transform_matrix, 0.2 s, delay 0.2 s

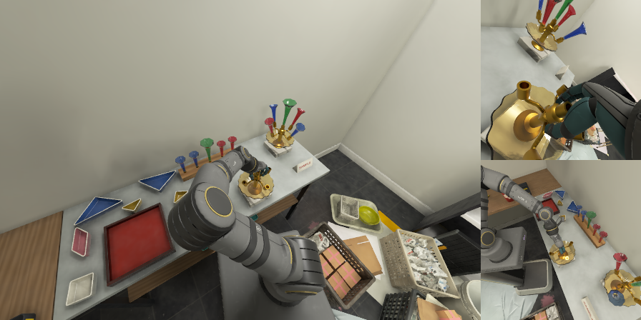R 445 -1 153, -1 0 -100, 27 -96 0, 40, tips 12 13 104, 20 65 105, 5 66 105. Camera 36 183 768, 63 -16 -76, -21 -98 3
matrix: 0.964 0.266 -0.008 0.445 0.266 -0.964 0.003 -0.001 -0.007 -0.004 -1.000 0.153; gripper: 0.040; thumb: 0.012 0.013 0.104; index: 0.020 0.065 0.105; middle: 0.005 0.066 0.105

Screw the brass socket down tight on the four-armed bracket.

matrix: 0.545 0.839 -0.002 0.445 0.839 -0.545 -0.003 -0.001 -0.004 0.000 -1.000 0.152; gripper: 0.026; thumb: 0.012 0.017 0.104; index: 0.020 0.061 0.106; middle: 0.005 0.062 0.105
